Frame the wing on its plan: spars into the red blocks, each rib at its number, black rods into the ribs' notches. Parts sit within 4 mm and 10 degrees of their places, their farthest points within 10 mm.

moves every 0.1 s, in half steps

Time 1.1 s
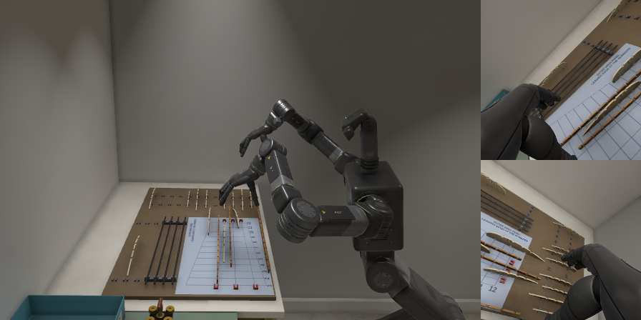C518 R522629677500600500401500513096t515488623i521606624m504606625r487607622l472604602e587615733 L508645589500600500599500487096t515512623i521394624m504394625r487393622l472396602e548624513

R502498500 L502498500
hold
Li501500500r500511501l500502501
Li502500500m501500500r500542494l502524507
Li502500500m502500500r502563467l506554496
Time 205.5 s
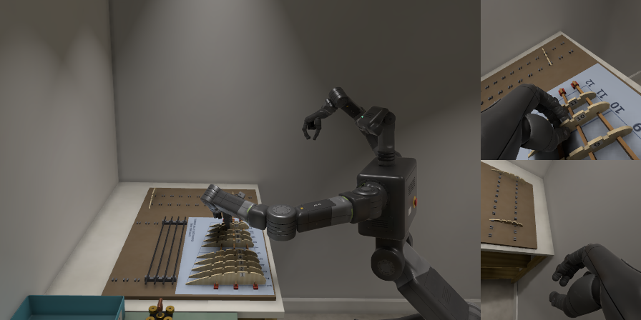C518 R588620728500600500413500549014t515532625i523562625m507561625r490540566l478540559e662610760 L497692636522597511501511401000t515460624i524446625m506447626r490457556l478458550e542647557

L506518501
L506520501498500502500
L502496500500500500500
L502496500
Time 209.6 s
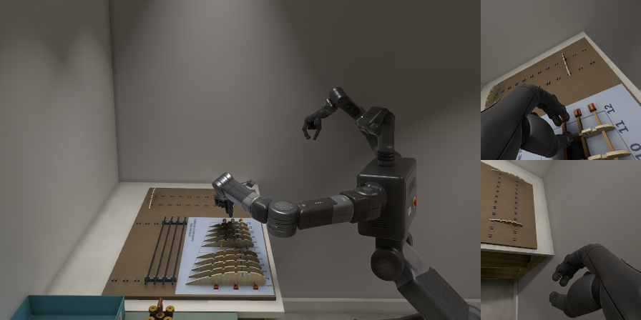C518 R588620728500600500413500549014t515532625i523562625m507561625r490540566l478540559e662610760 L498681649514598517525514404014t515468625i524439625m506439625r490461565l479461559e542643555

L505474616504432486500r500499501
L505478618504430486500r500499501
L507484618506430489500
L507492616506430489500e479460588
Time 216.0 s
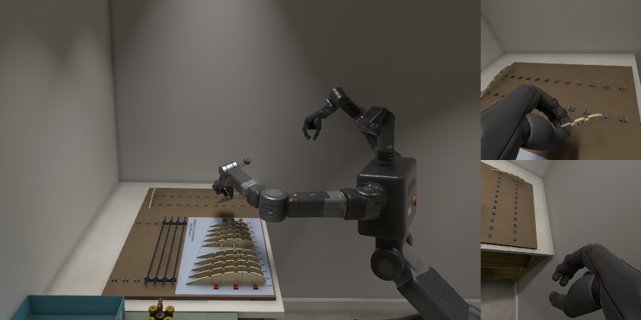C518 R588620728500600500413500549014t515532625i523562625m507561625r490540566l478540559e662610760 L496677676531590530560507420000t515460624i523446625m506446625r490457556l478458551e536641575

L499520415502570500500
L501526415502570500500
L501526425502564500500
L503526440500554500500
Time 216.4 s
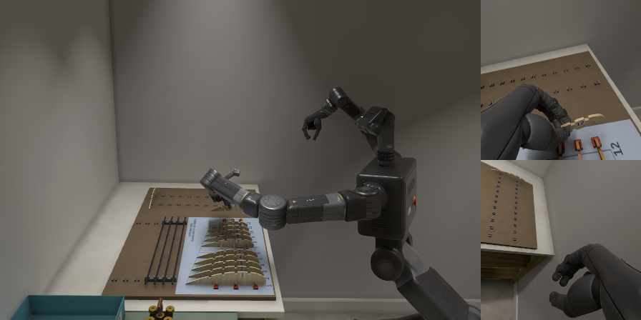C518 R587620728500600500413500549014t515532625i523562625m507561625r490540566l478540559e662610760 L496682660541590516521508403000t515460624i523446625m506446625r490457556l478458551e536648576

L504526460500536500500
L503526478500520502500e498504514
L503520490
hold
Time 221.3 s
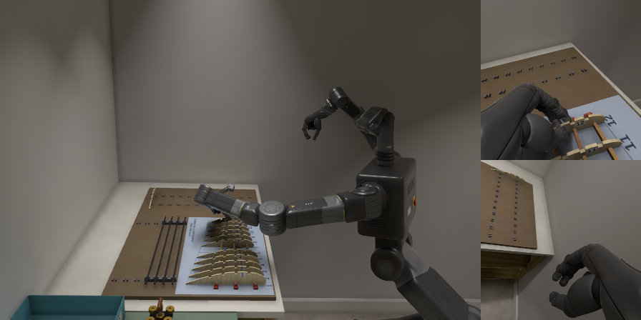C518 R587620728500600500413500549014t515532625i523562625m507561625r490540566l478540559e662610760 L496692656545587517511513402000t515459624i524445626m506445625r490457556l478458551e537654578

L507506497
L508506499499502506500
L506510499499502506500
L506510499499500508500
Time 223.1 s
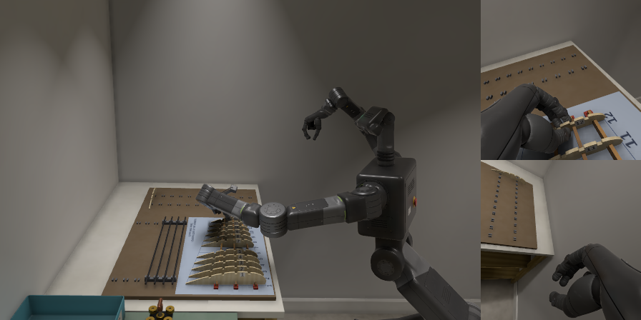C518 R587620728500600500413500549014t515532625i523562625m507561625r490540566l478540559e662610760 L497693656541590517511514402003t515461624i524444626m506443625r490457556l478458551e537655576

Lt500506500i500493500m500495500r500502504l500501503
L504496499t500505500i500493500m500497500
L504488501i499493500m500498500r500502507l501502506
L504478501500500502500l500501503
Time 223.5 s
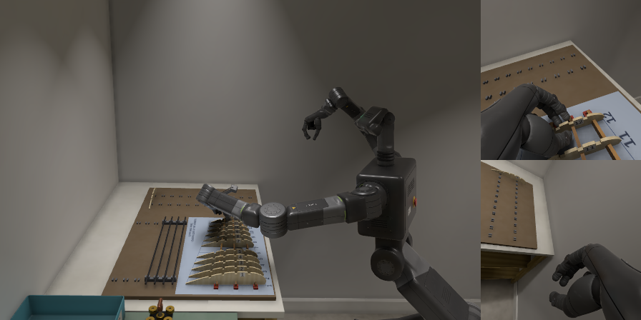C518 R587620728500600500413500549014t515532625i523562625m507561625r490540566l478540559e662610760 L497693656541590517510513401014t515467624i524437625m506439625r490459560l478460555e537655575

L508476501499500510500t500501500i500501500l500500503
L512482500495500518500r500500502l500500502
L518490501495502521500i500503500r500500502
L518494501495502521500r500500502e504484472
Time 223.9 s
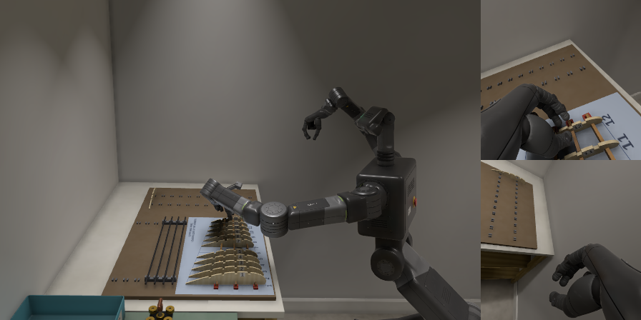C518 R588620728500600500413500549014t515532625i523562625m507561625r490540566l478540559e662610760 L498690656533593514509512401014t515467624i524438625m506439625r490460564l478460558e537652571

L518496501495500521500l501500501
L518494501494500523500
L520496501494500523500l500501501
L520496501494502523500l500501501
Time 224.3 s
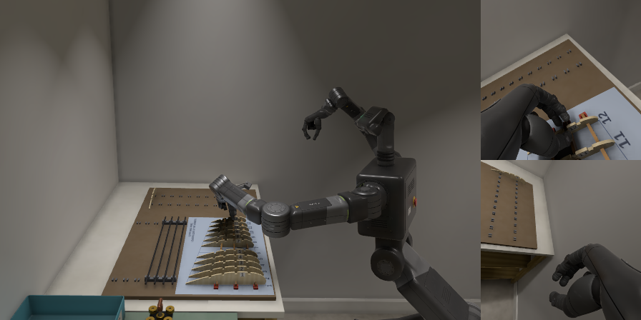C518 R587620728500600500413500549014t515532625i523562625m507561625r490540566l478540559e662610760 L501689656518598511507510401014t515468624i523439625m506439625r490460566l479460559e539650566

L518496501495502521500
L516494500495500521500
L516496500497500520500
L516496500497500518500
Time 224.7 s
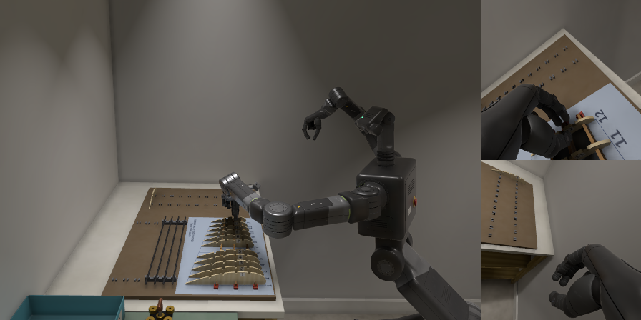C518 R587620728500600500413500549014t515532625i523562625m507561625r490540566l478540559e662610760 L503689656504600508505507400014t515468624i523439625m506439625r490460566l479461560e540648562

L510498500498500512500
hold
L502498500
hold
hold
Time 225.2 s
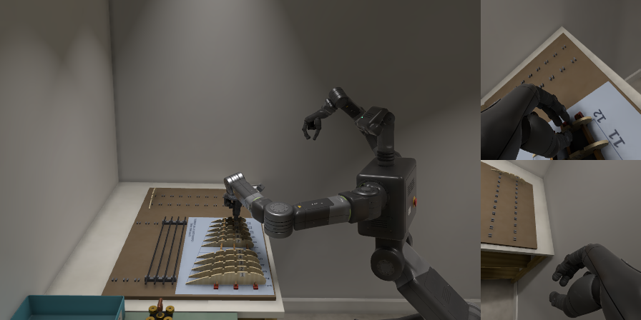C518 R587620728500600500413500549014t515532625i523562625m507561625r490540566l478540559e662610760 L504689656499600507505507400014t515468624i523439625m506439625r490460566l479461560e540647561

Lt500495500i500505500m500505500
hold
Lt500495500i500505500m500505500
Lt500495500i500505500m500505500
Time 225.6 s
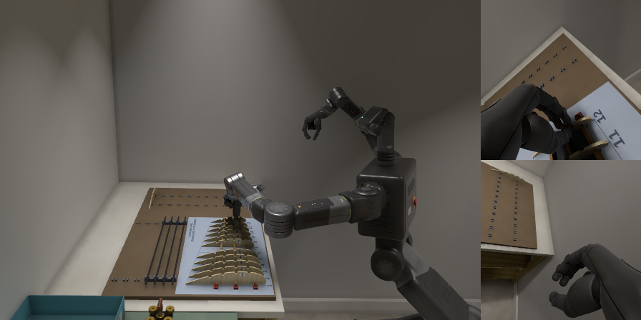C518 R587620728500600500413500549014t515532625i523562625m507561625r490540566l478540559e662610760 L504689656499600507505507400003t515462624i524444625m506444626r490460566l479461560e540647561

Lt500496500i500505500m500505500
Lt500495500i500505500m500505500
Lt501493498i499503499m500504498
L500500500i499502498r500500499l500500499
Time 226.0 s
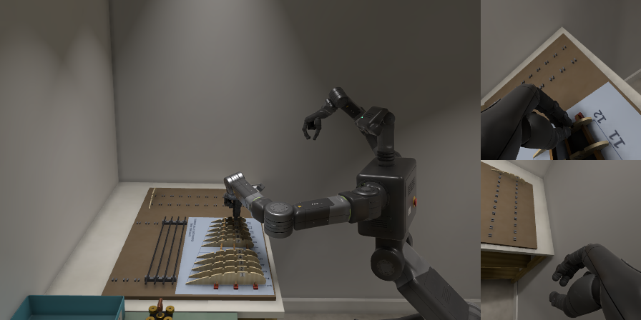C518 R588620728500600500413500549014t515532625i523562625m507561625r490540566l478540559e662610760 L504689656499600507505507400000t515459624i523449625m506447626r490460566l479461560e540647561

L498502500t501491497i499504498m500506497r500500498l500499498
L498508500500500498500
L500512500
L500516498t501492497i499504499r500500499l501500499
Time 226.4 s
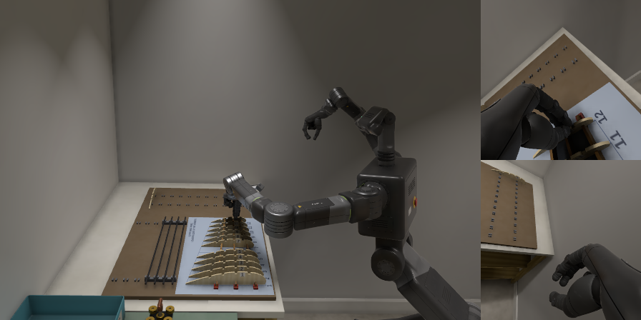C518 R588620728500600500413500549014t515532625i523562625m507561625r490540566l478540559e662610760 L504689656500600508505508400000t515458624i523450625m507449625r490460564l478460558e540648561

L500520498t501490497i499505499m499505498
L500524498
Lt501488496i499506498m499506498r500499498l500500499
L501516496t501487495
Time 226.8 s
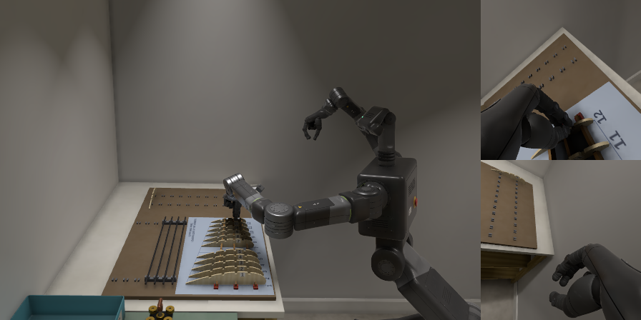C518 R588620728500600500413500549014t515532625i523562625m507561625r490540566l478540559e662610760 L504690657500600508505508400000t515458624i524451625m506449625r491459562l479460557e540648561

L501508496t501486494i498506497m499507497l500500499
L501504496t501485494
L501498496t502484494i497507497m499508496l500500499
L501494496t502484494r499500499
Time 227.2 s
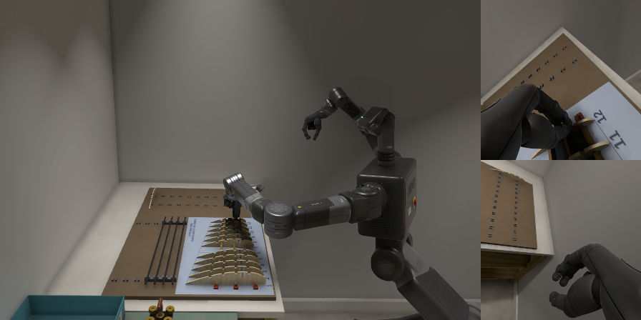C518 R587620728500600500413500549014t515532625i523562625m507561625r490540566l478540559e662610760 L504690657500600507505507400000t515456624i524449625m506449625r490459561l479460556e540648561

L500492498t502483493i497509496m499509495
Lt502483492
L502494498t503482492i498510496m500510495r500500499l500499499
Lt503481491i498511495
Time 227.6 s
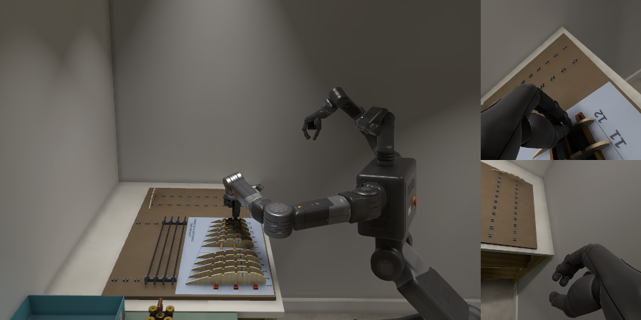C518 R587620728500600500413500549014t515532625i523562625m507561625r490540566l478540559e662610760 L504689656500600507505507400000t515455623i524450625m506450625r490459560l478460555e540648561

Lt503480491i497511495m500510495
Lt502482492i496510496m498509495
Li496509496
Li497511496
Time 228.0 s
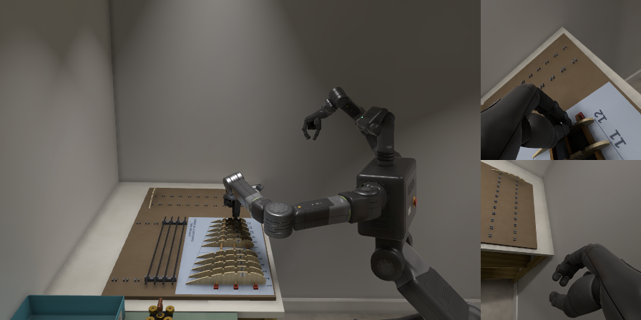C518 R587620728500600500413500549014t515532625i523562625m507561625r490540566l478540559e662610760 L504689656500600507505507400000t515455623i523449625m505451624r490459560l478459554e540648561

Lt503477489i497513494m500511494
Lt504476488i496514494r500499499
Lt502486492i497507496m501505496r500500501l501501501
R502496498 L502500500t501505500i501494501m502494501r500500502l501502503
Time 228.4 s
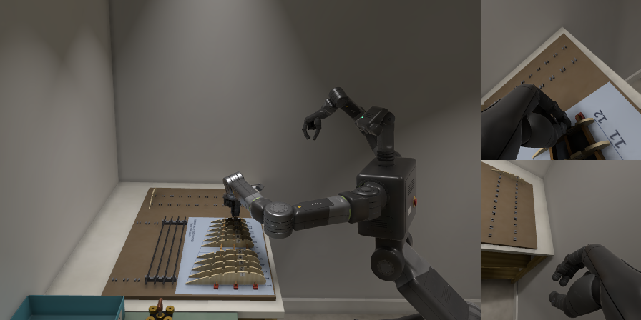C518 R587620728500600500413500549014t515532625i523562625m507561625r490540566l478540559e662610760 L504689656500600507505507400000t514451621i523448626m503454623r490459560l479460555e540648561

Lt500517502i503489501m502486503l500500503
R502494498 L502498498t499518502i502487501m501485503r500500502l500500503
L500494498i500494500r500500502
R502494500 Lt499506501m501496501r500500502l501501502
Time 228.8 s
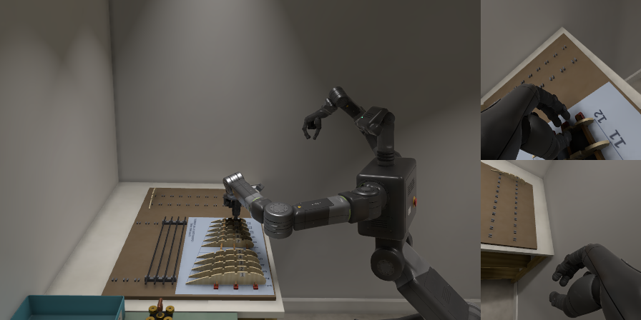C518 R587619728500600500413500549014t515532625i523562625m507561625r490540566l478540559e662610760 L504689656500600507505507400014t514467623i525437627m505439625r490459563l478460558e540648561

L502494500t500502501m501499500r500500502
R502494498 L502494500t501500501
R499494494500498502500 L502486500i500501499r500501501
R492486485501494506500 L500476498t501499500i499501499r500501501
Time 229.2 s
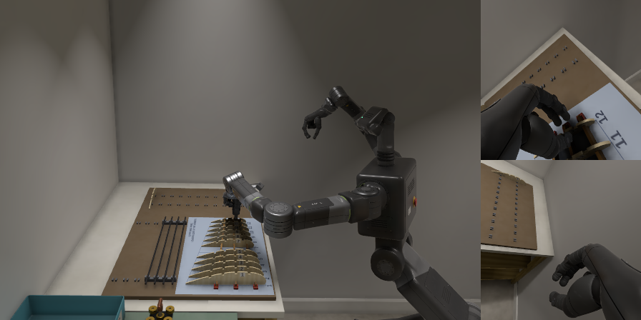C518 R587619727499600500413499549014t515532625i523562625m507561625r490540566l478540559e661609760 L504687656500600507505507400015t515469624i524438626m506438625r490459565l479461559e540647561

R482470473502486512500 L497458495500496500500e500478498
R473450462501482518500 L490446488500490500500r500500501
R463430448502476525500 L470442473502474498500
R455416437501470531500 L450450456503458496500
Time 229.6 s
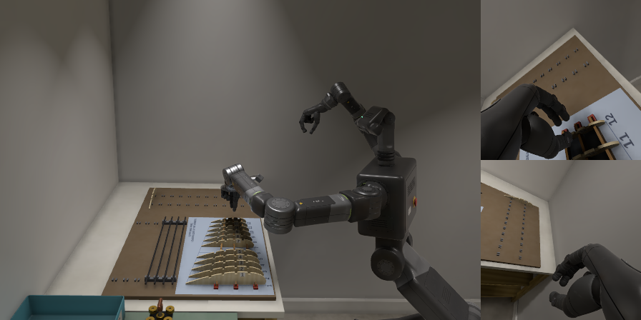C518 R581609720487599501408488537014t515532625i523562625m507561625r490540566l478540559e658607758 L500678653500600508516507401015t515468624i523438625m506438625r490460566l479461559e540643560

R448408428503466533500 L430458441503444494500
R446404427503466535500 L423466436503440492500
R446404427503466535500 L419470433505436493500
R448404429501466535500 L419472433505434495500e509480479
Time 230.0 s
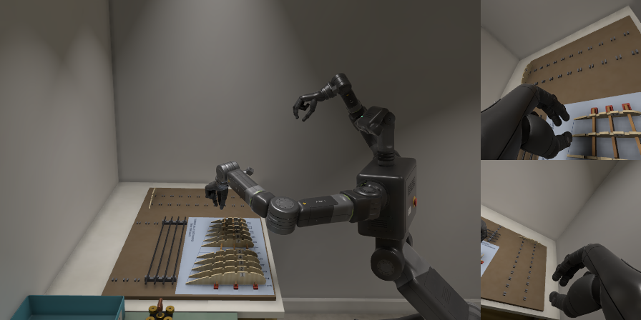C518 R569591706466594497407467516014t515532625i523562625m507561625r490540566l478540559e650601753 L485672641502599511553508416015t515468624i523438625m506438625r490460566l479461559e542640555

R450408430501466533500e460478472 L419474431505434497500e507478483
R452412426501466533500 L421476434505434497500
R455414420499464534500 L419478431505434497500
R456416417497462532500 L419484431505434497500
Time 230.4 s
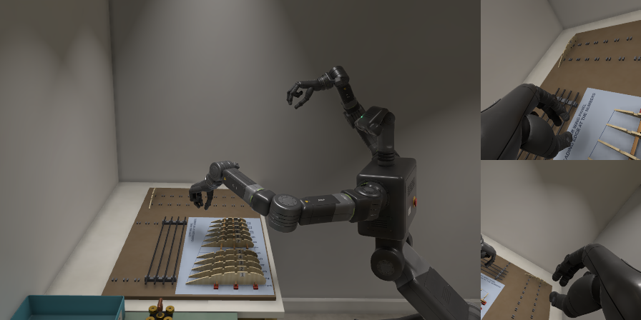C518 R559574691449585488415448495014t515532625i523562625m507561625r490540566l478540559e642597747 L470668628499599514584508446015t515468624i523438625m506438625r490460566l479461559e543637552

R458420413495462532500 L415488431507432497500
R461426409496462530500 L415492431509430497500
R464432404496462528500 L417494431508430499500e491488523
R467436398494460525500 L419498431506432501500
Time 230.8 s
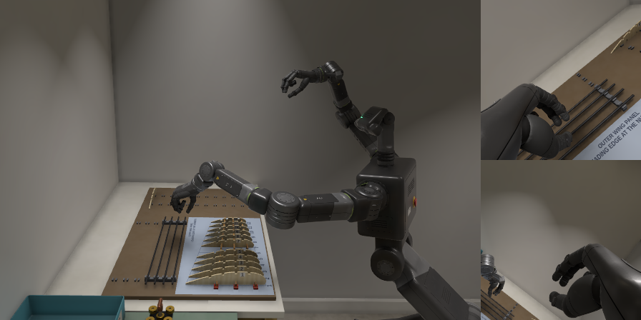C518 R551560673440575472429434476014t515532625i523562625m507561625r490540566l478540559e631596739 L453667615494598518599508488015t515468624i523438625m506438625r490460566l479461559e542636555

R471440395494460525500 L417500431506432501500
R474446393492460523500 L419502431508432501500
R479454398493462519500 L426506438508436501500
R484462407494466515500 L437508448506446501500
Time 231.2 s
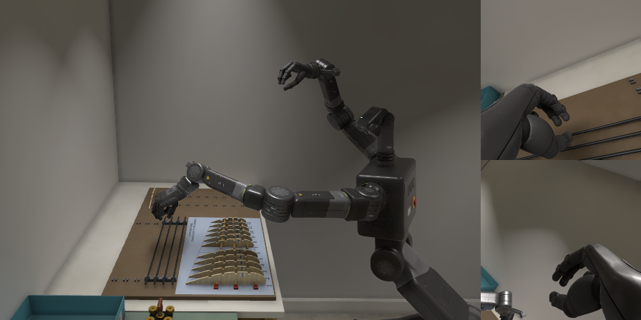C518 R545551654439566456445425464014t515532625i523562625m507561625r490540566l478540559e619595728 L439668604487597519596508526015t515468624i523438625m506438625r490460566l479461559e539635564

R491470424494472511500 L458516467502464500500
R496480447497480510500 L482520485500482500500
R500490474 L498516498
hold
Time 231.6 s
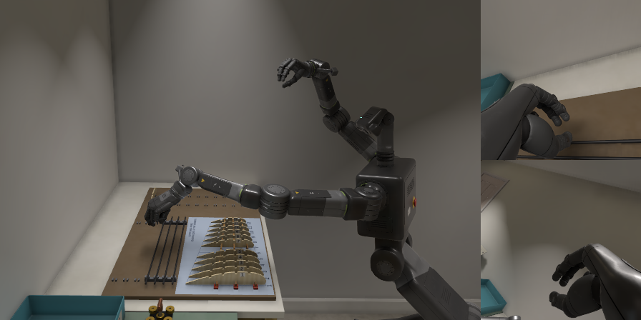C518 R543547642443561446455421458014t515532625i523562625m507561625r490540566l478540559e613596719 L433672599485597518590507542015t515468624i523438625m506438625r490460566l479461559e537636572

hold
hold
hold
R504498501
hold
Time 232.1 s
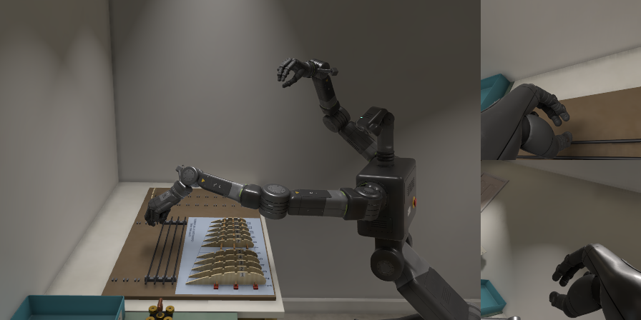C518 R543547642442561446455421459014t515532625i523562625m507561625r490540566l478540559e613596719 L433672599485597517590507542015t515468624i523438625m506438625r490460566l479461559e537636572

R508498501
R510498503
hold
hold
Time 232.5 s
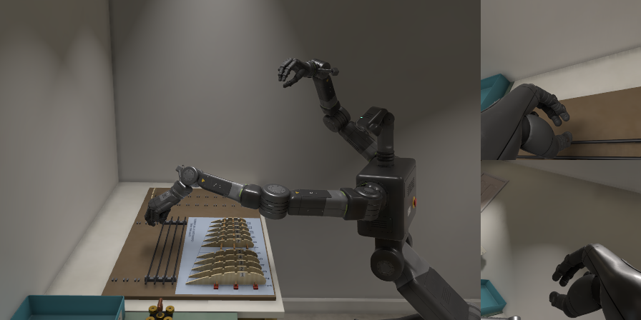C518 R544547643442561446455421459014t515532625i523562625m507561625r490540566l478540559e614596720 L433672599485597517590507542015t515468624i523438625m506438625r490460566l479461559e537636572

hold
hold
B504500495
B514500483
B527499466
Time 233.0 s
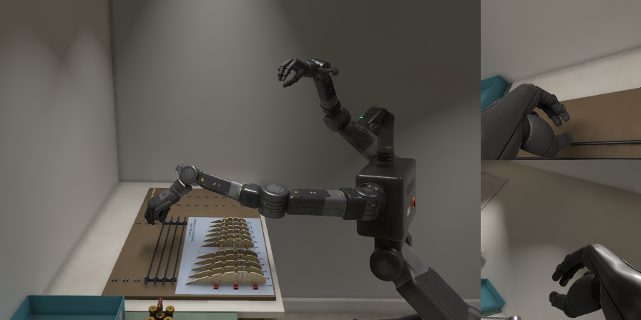C518 R544546644441561447455421459014t515532625i523562625m507561625r490540566l478540559e613596721 L431671603484597518591507541015t515468624i523438625m506438625r490460566l479461559e534636575

B540498452
B549497441
B554497435
B555497433
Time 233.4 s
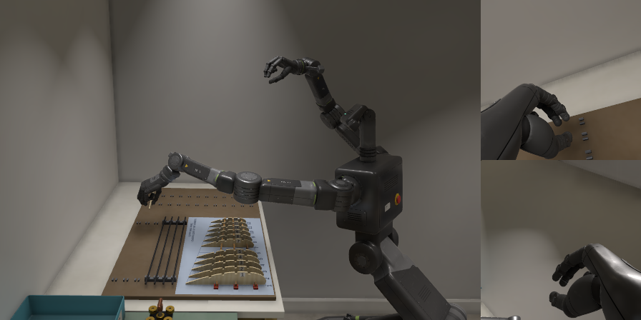C518 R530547674434561457448421467014t515532625i523562625m507561625r490540566l478540559e613596738 L414673651488597520597507525015t515468624i523438625m506438625r490460566l479461559e511636606

B551497436
B546497443
B536498455
R509496492500500500500 B525499470
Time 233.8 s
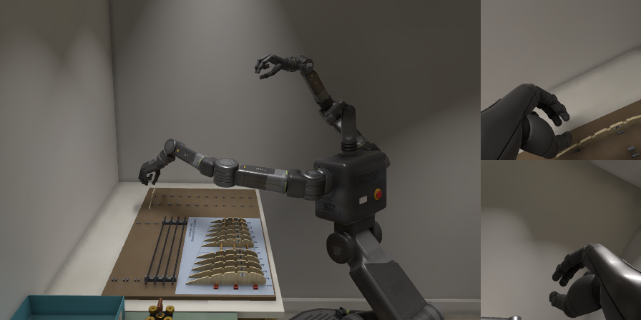C518 R524547706428561468444421476014t515532625i523562625m507561625r490540566l478540559e615596754 L404672702491597521599507509015t515468624i523438625m506438625r490460566l479461559e493635640

B511500485
hold
R506496492
hold
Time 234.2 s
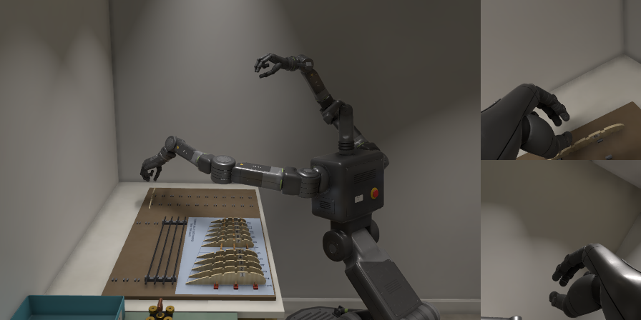C518 R524546708427561470443421477014t515532625i523562625m507561625r490540566l478540559e616595756 L404671708492597522600507507015t515468624i523438625m506438625r490460566l479461559e491635645

hold
hold
hold
hold
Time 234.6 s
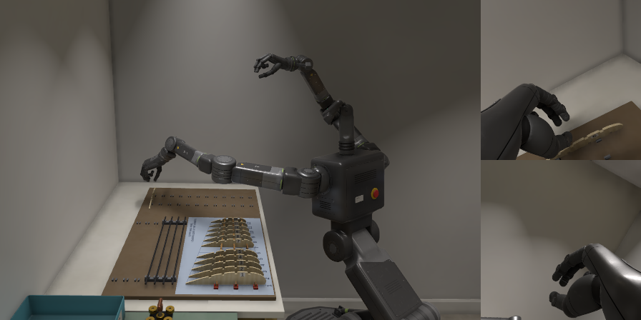C518 R523547710427561470443421478014t515532625i523562625m507561625r490540566l478540559e616596756 L404673710492597522600507506015t515468624i523438625m506438625r490460566l479461559e491636647

hold
hold
hold
hold
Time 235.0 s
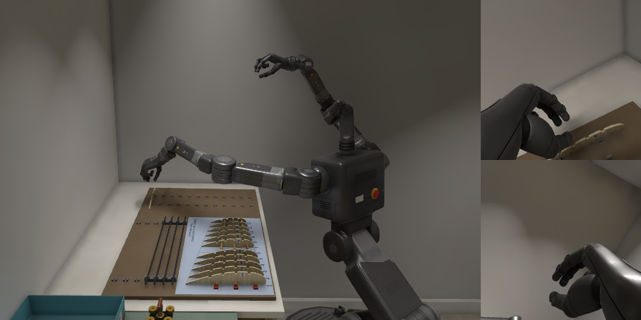C518 R523547709427561470443421478014t515532625i523562625m507561625r490540566l478540559e616596756 L404672709492597522600507507015t515468624i523438625m506438625r490460566l479461559e491636646

R504498501 E505500
L503496497 E526500
E556500
E580500
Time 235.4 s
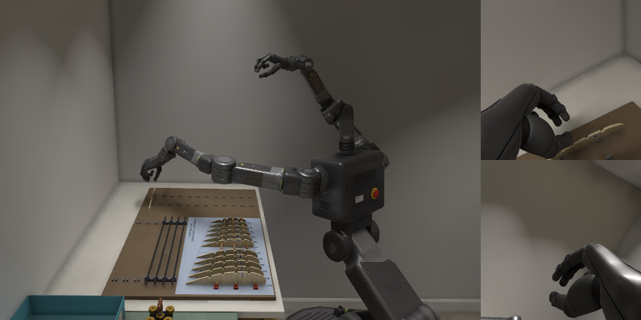C518 R523547710427561470443421478014t515532625i523562625m507561625r490540566l478540559e616596756 L404672709492597522600507507015t515468624i523438625m506438625r490460566l479461559e491636646

E585500
E567500
hold
L504496500
